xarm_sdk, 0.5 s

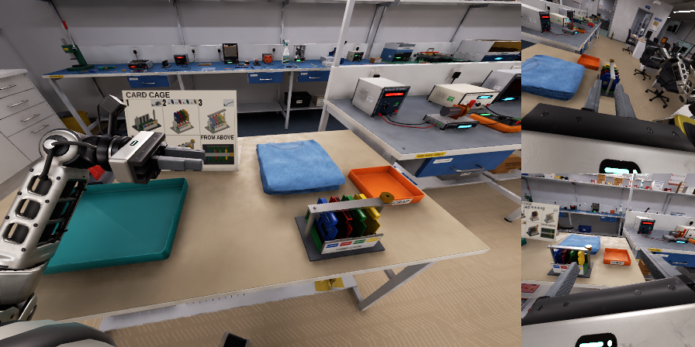R 272 -368 231, 91 41 -7, 41 -86 31, 110. L 357 217 244, 34 -93 -16, -93 -35 6, 24. Base. Head 16 40. Camera 122 23 443, 74 20 -64, 27 -96 0
right.set_servo_cartesian([272.4, -368.3, 231.3, 102.6, -71.4, 102.3])
right.set_gripper_position(850)
left.set_servo_cartesian([357.0, 217.1, 244.1, 160.8, -80.2, -50.3])
left.set_gripper_position(187)
base.move(0.0, 0.0, 0.0)
head.move(15.5, 40.1)

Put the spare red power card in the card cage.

left.set_servo_cartesian([380.5, 321.6, 260.8, 153.7, -71.8, -24.8])
base.move(-0.1, 0.0, 0.0)
